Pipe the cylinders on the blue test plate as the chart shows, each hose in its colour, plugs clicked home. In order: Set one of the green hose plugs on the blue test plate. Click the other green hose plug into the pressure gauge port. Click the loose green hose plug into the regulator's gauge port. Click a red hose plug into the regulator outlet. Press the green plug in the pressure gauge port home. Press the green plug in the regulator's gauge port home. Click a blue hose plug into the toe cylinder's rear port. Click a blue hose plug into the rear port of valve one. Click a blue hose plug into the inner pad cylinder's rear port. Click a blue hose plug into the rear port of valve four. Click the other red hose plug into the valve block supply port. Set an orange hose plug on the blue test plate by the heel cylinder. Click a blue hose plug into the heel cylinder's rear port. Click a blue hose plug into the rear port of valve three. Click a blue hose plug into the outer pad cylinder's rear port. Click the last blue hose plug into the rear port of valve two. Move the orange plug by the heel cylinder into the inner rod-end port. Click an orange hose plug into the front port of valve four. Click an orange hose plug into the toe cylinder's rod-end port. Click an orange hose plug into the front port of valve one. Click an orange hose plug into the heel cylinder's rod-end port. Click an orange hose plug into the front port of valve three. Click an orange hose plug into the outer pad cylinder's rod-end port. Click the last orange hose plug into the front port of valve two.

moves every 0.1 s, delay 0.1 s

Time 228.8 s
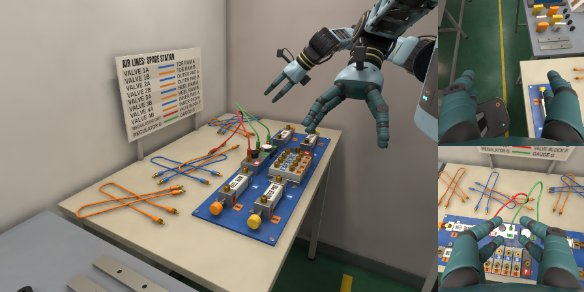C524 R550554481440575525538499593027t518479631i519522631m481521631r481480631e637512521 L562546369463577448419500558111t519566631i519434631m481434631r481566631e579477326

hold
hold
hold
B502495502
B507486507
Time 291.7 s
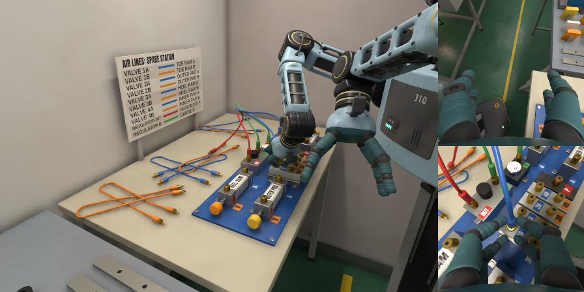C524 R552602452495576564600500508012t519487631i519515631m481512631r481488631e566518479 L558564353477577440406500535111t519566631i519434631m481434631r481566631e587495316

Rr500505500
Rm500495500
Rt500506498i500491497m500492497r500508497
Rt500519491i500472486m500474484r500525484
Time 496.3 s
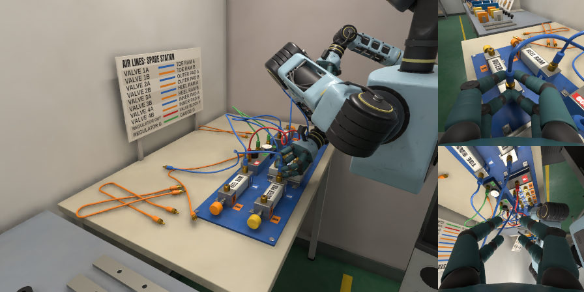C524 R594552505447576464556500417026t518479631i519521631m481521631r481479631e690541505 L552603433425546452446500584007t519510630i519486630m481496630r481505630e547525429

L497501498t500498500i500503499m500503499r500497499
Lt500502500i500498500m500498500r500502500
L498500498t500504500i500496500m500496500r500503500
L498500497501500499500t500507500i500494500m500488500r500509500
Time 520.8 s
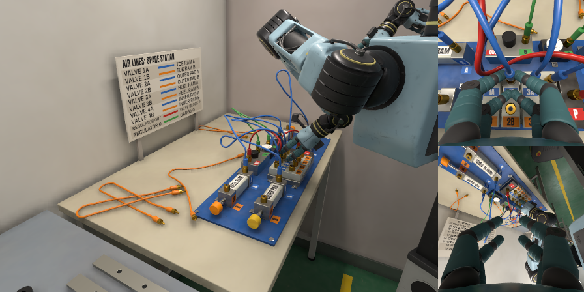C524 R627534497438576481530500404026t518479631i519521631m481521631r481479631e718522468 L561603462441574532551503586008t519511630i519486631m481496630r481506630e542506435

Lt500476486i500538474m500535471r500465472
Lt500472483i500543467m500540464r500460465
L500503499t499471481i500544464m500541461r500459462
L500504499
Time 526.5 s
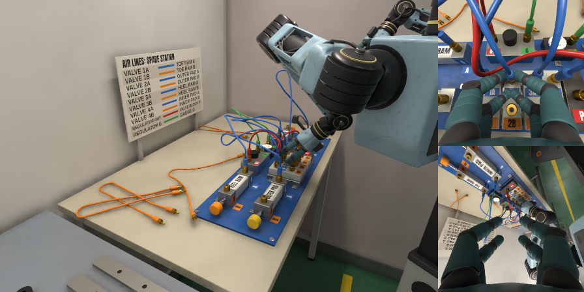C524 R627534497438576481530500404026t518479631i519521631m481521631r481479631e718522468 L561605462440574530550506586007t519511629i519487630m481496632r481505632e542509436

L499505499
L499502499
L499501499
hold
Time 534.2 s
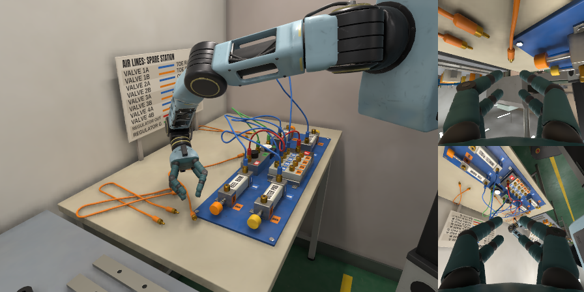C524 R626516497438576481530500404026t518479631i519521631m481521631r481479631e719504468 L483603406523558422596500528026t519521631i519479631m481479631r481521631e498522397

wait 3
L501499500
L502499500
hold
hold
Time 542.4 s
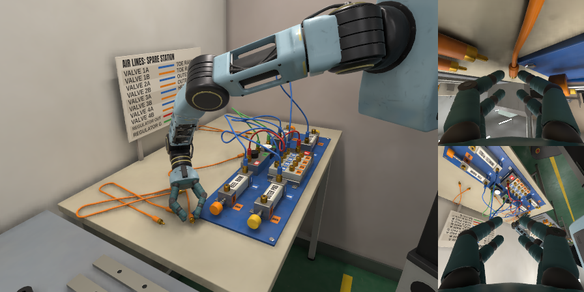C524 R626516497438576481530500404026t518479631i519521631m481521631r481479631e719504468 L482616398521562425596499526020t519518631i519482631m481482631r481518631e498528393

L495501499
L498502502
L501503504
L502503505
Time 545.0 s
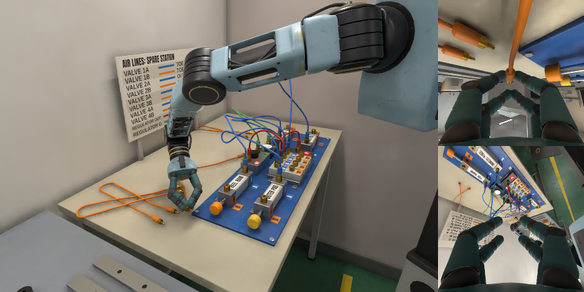C524 R626516497438576481530500404026t518479631i519521631m481521631r481479631e719504468 L481608402520563425597500526008t518510629i519486631m481496629r481505630e496523391

L491411539500499500500t500472482i500544464m500539464r500460463e499462510
L490412540505496502500
L491413539511493504500e500456503
L492413537517491506500e500454496
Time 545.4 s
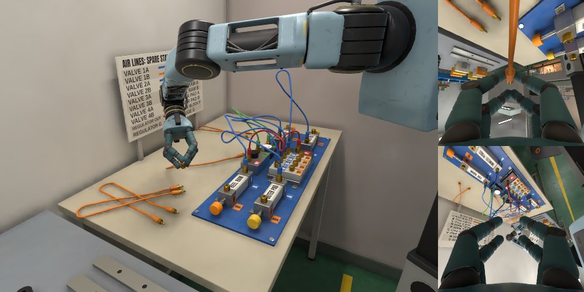C524 R626516497438576481530500404026t518479631i519521631m481521631r481479631e719504468 L478580414521565427596500527007t518510629i519486631m481496629r481505630e494510392

L493413535520489507500e503453493
L495414531523488508500e503456488
L497414528524487510500e504460483
L499413523525486512500e504464477
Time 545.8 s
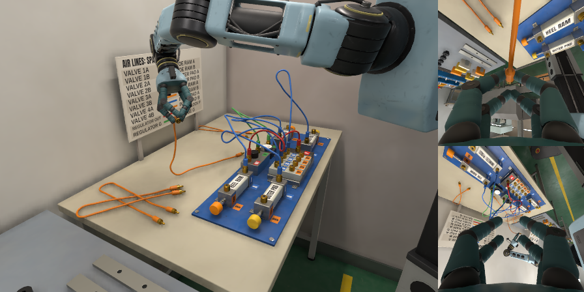C524 R626516497438576481530500404026t518479631i519521631m481521631r481479631e719505468 L475552427522581445593500538007t518510629i519486631m481496629r481505630e494495388

L502413518525486513500e505468473
L505412512526486515500
L507413508526485516500
L508413505526485517500
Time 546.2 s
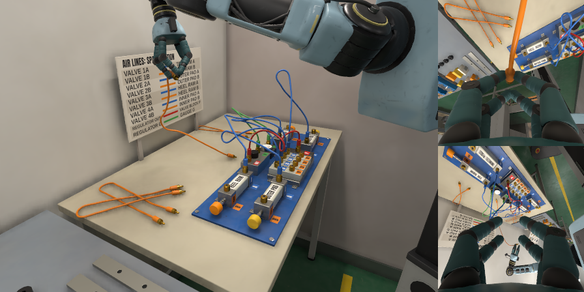C524 R626516497438576481530500405026t518479631i519521631m481521631r481479631e719504468 L475524435515595474586500552007t518510629i519486631m481496629r481505630e495484379

L509414505525485518500
L509416511524485520500e513474488
L509421522523485521500e516470499
L509437542522485522500e518470513
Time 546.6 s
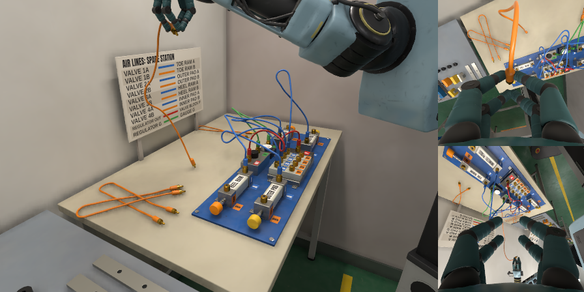C524 R626516497438576481530500405026t518479631i519521631m481521631r481479631e719504468 L477496438497600503576500565007t518510629i519486631m481496629r481505630e498476371

L509456562521485522500e518474526
L507482579520486523500e516481535
L506502588519487523500e515488541
L505515588517488522500e516493546
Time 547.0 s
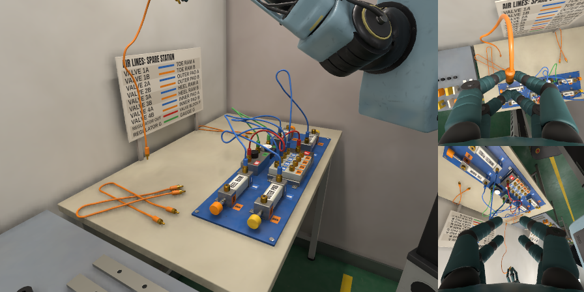C524 R626516497438576481530500404026t518479631i519521631m481521631r481479631e718505468 L479479456470593523563501578007t518510629i519486631m481496629r481505630e504467378

L504519584516489520500
L504518574513491518500
L503516564511493515500
L503514552508495512500
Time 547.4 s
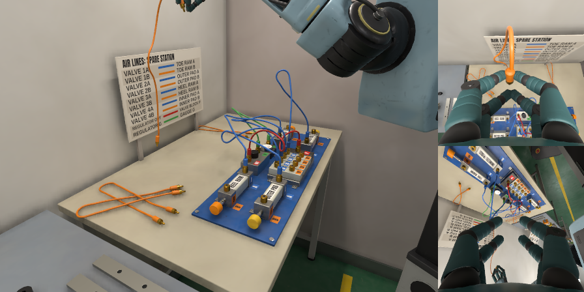C524 R626516497438576481530500404026t518479631i519521631m481521631r481479631e718505468 L479484484447579531552501586007t518510629i519486631m481496629r481505630e510465394

L502512543507497509500t500473483i500544463
L501509532505498507500
L500507524504498505500
L500504515502499504500
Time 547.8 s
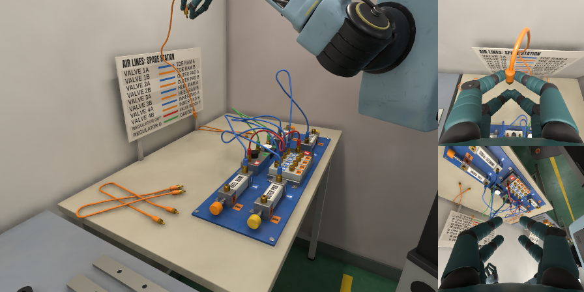C524 R626516497438576481530500404026t518479631i519521631m481521631r481479631e719505468 L480488500437570534547500588007t518510629i519486631m481496629r481505630e516468407

L500502509t500475485i500542466m500537467r500462467
L500501503501500502500t500480489i500537474m500532475r500468475
L499500500t500485493i500530482m500525483r500475483
Lt500489496i500524487m500519488r500480488
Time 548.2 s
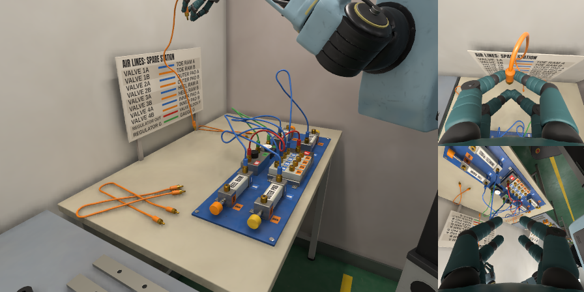C524 R626516497438576481530500404026t518479631i519521631m481521631r481479631e719505468 L480489505434567534546500589007t518510629i519486631m481496629r481505630e518469411

hold
hold
hold
hold
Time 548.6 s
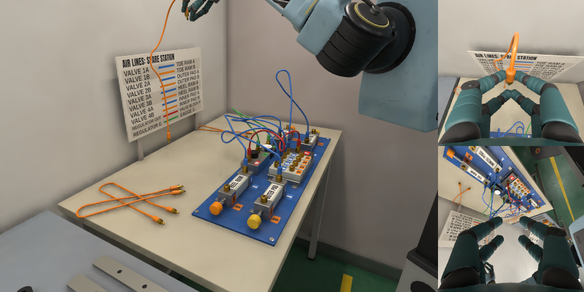C524 R626516497438576481530500404026t518479631i519521631m481521631r481479631e719505468 L479489505434567534546500589009t518512630i519486630m481495630r481505630e518469411

hold
L499500497
hold
hold
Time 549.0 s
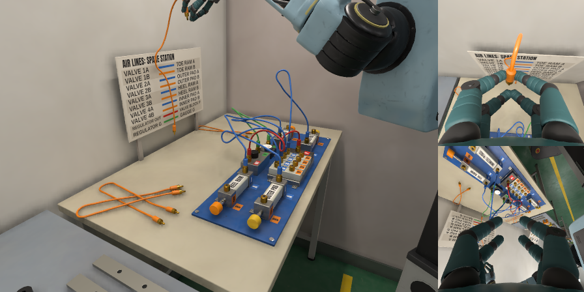C524 R626516497438576481530500404026t518479631i519521631m481521631r481479631e719505468 L479489505434567534546500589009t518512630i519487630m481495630r481505630e518469411

hold
hold
hold
hold
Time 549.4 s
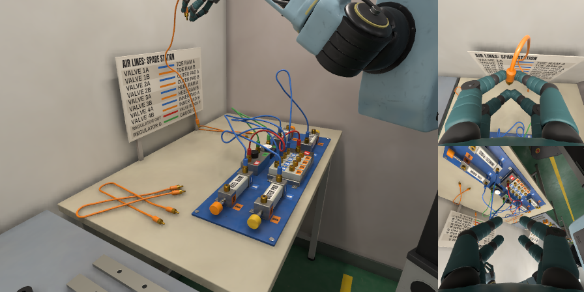C524 R626516497438576481530500404026t518479631i519521631m481521631r481479631e719505468 L479489505434567534546500589009t518512630i519487630m481495630r481505630e518469411

hold
hold
Lt501486494i500523488
hold
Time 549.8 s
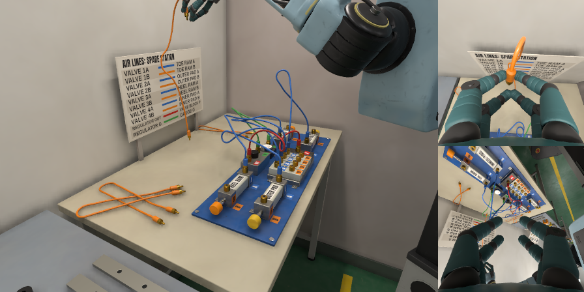C524 R626516497438576481530500404026t518479631i519521631m481521631r481479631e719505468 L479489505434567534546500589009t518512630i519487630m481495630r481505630e518469411

hold
hold
hold
hold
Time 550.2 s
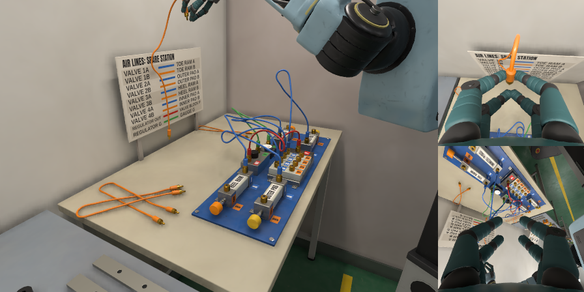C524 R626516497438576481530500404026t518479631i519521631m481521631r481479631e719505468 L479489505434567534546500589009t519512630i519487630m481495630r481505630e518469411

hold
hold
hold
hold
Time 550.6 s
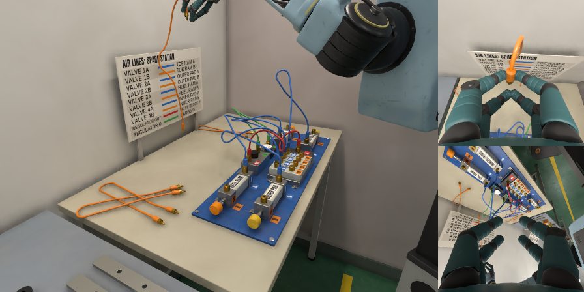C524 R626516497438576481530500404026t518479631i519521631m481521631r481479631e719505468 L479489505434567534546500589009t519512630i519487630m481495630r481505630e518469411

hold
hold
hold
hold
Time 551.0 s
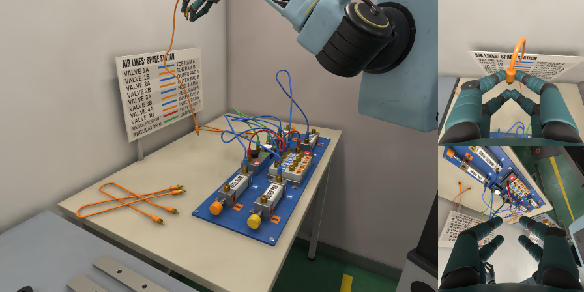C524 R626516497438576481530500404026t518479631i519521631m481521631r481479631e719505468 L479489505434567534546500589009t519512630i519487630m481495630r481505630e518469411

hold
hold
hold
hold
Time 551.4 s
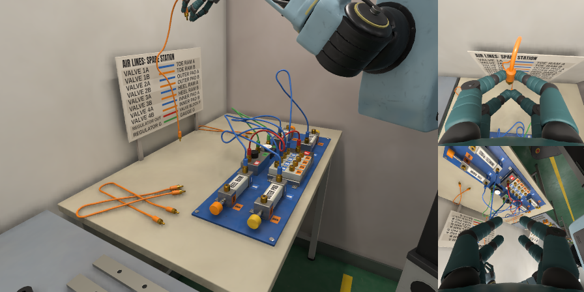C524 R626516497438576481530500404026t518479631i519521631m481521631r481479631e719505468 L479489505434567534546500589009t519512630i519487630m481495630r481505630e518469411

hold
hold
hold
hold
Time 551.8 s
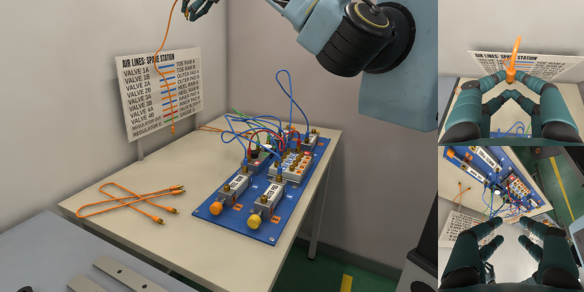C524 R626516497438576481530500404026t518479631i519521631m481521631r481479631e719505468 L479489505434567534546500589009t519512630i519487630m481495630r481505630e518469411

hold
hold
hold
hold
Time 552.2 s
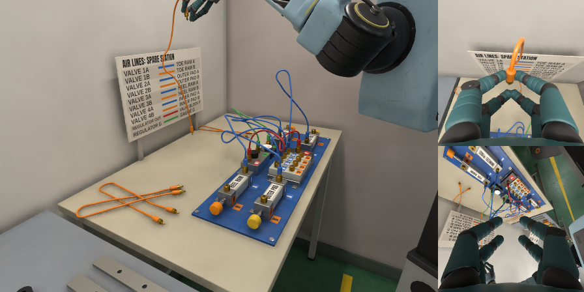C524 R626516497438576481530500404026t518479631i519521631m481521631r481479631e719505468 L479489505434567534546500589009t519512630i519487630m481495630r481505630e518469411

hold
hold
hold
hold
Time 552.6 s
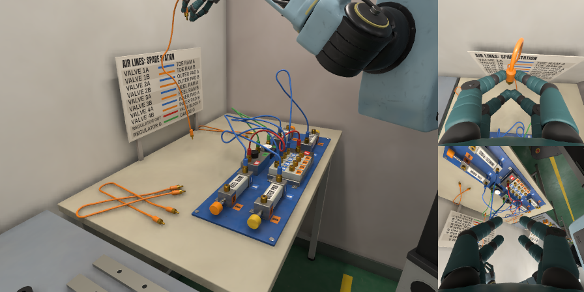C524 R626516497438576481530500404026t518479631i519521631m481521631r481479631e719505468 L479489505434567534546500589009t519512630i519487630m481495630r481505630e518469411

hold
hold
hold
hold
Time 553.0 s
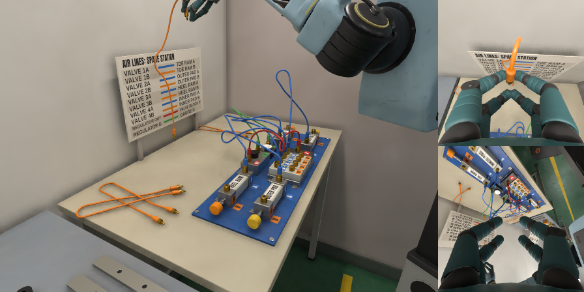C524 R626516497438576481530500404026t518479631i519521631m481521631r481479631e719505468 L479489505434567534546500589009t519512630i519487630m481495630r481505630e518469411

B501499498
B507494488
B517485473
B527476457
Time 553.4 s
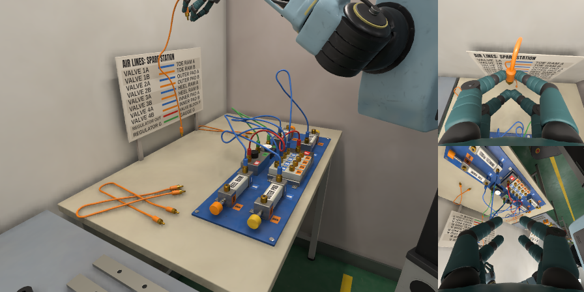C524 R628516497438577482528500404026t518479631i519521631m481521631r481479631e720505468 L481489507435567535547500588009t519512630i519487630m481495630r481505630e519469414

B534468444
B539463435
B541461432
B539463433
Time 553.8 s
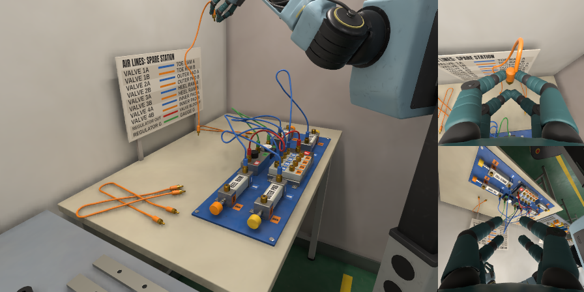C524 R651517514436577491513500401026t518479631i519521631m481521631r481479631e738505469 L507490547441567545560500580009t519512630i519487630m481495630r481505630e531469447

B535466440
B529473451
B521481466
B511491483
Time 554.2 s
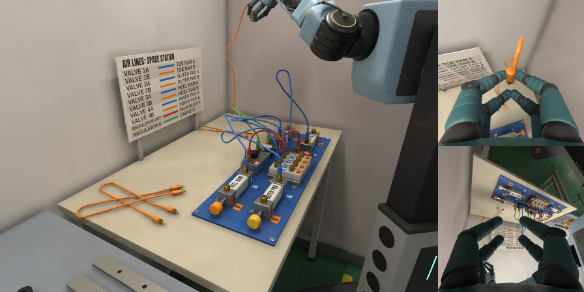C524 R682517526435576503495500400026t518479631i519521631m481521631r481479631e758504466 L546489584449567555574501568009t519512630i519487630m481495630r481505630e549469481

Li501523489
hold
Li501523489
Li501523488
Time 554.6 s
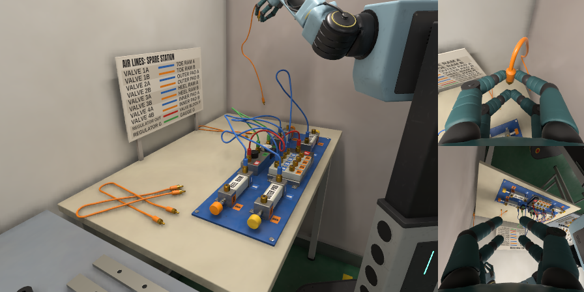C524 R685516527436576505492500400026t518479631i519521631m481521631r481479631e761505466 L551489589451567556576500566009t519512630i519486630m481495630r481505630e553469487

L505500502500500500500i501523488
Li501523488
Li501523488
Li501523488
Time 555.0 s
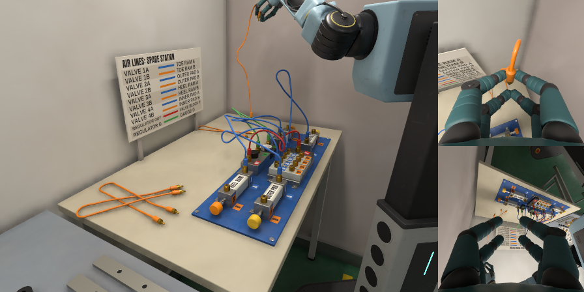C524 R686517528436576505492500400026t518479631i519521631m481521631r481479631e761505466 L552489589451567556576500566009t519512630i519486630m481495630r481505630e554469487

Li501523488
Li501523488
Li501523488
Li502523488
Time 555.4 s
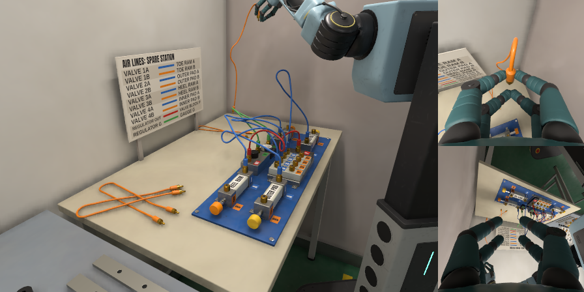C524 R686516527436576505492500400026t518479631i519521631m481521631r481479631e761505466 L552489589451567556575500566009t519512630i519486630m481495630r481505630e553469487

Li502523488
Lt499486494i502523488
Li502523489
Li502523489
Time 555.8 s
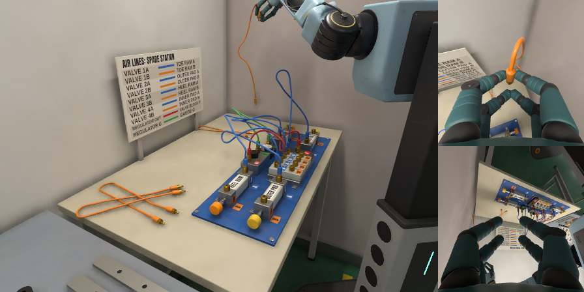C524 R686517528436576505492500400026t518479631i519521631m481521631r481479631e761505466 L552489589451567556576500566009t519512630i519486630m481495630r481505630e553469487

L499501497i502523488
L500507497t501486494i502523488
L502517495i502523488
L504534492i502523488
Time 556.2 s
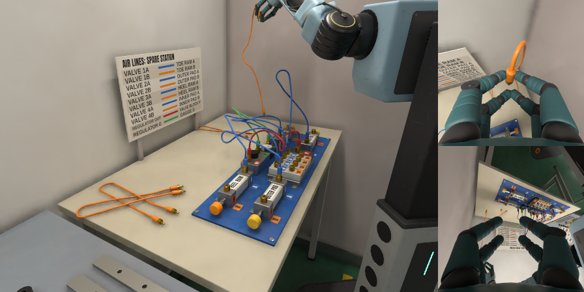C524 R686516527436576505492500400026t518479631i519521631m481521631r481479631e761505466 L552490589451567556575500566009t518512630i519486631m481495630r481505630e553469487

L508550486i501523488
L516564478501501500500i501523488
L524571469501503501500t500483492i501528485m500525484r500475484
L533571461502504501500t500480489i501532481m500529480r500471480
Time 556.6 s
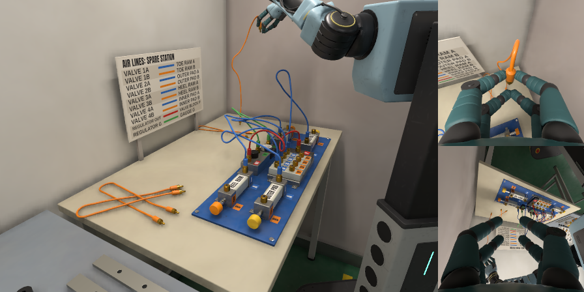C524 R686516527436576505492500400026t518479631i519521631m481521631r481479631e761505466 L555504586451566557576500565009t519512630i519486631m481495630r481505630e547471485

L539567455502504502500t500477487i501536476m500532475r500468475e491506498
L544563451502504502500t500474484i501539471m500535470r500465470e500504503
L547560449502505502500t500472483i501542467m500538466r500462466e507505508
L548559449502505501500t500471481i501544464m500539464r500461463e514507514
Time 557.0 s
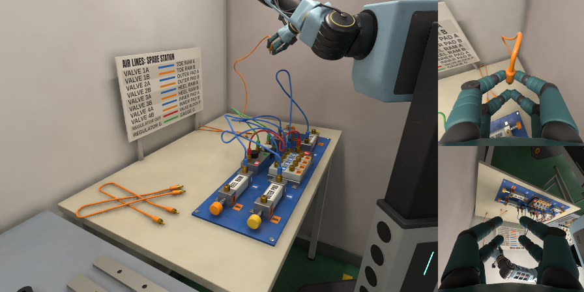C524 R686516527436576505492500400026t518479631i519521631m481521631r481479631e761505466 L567527572452563561579500562008t518511629i519487630m481495629r481505630e543473484

L547559449502505502500i501544464
L547560450502505502500i501544464
L546561450503505502500
L545563452503505502500
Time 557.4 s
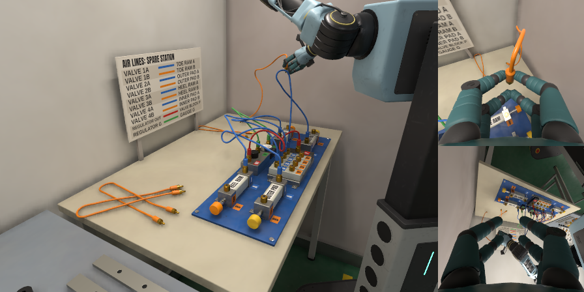C524 R686516527436576505492500400026t518479631i519521631m481521631r481479631e761504466 L583546556454560566582500557007t518510629i519487630m481496629r481505629e548476489

L543565453503505501500t500475485i501541469m500536469r500464469
L542567455502505501500t500480489i501535477m500531477r500469477
L540568456502504501500t500485493i501528484m500524484r500476484
L536569460502503501500t500486494i502526486m500522486r500478486e554555517
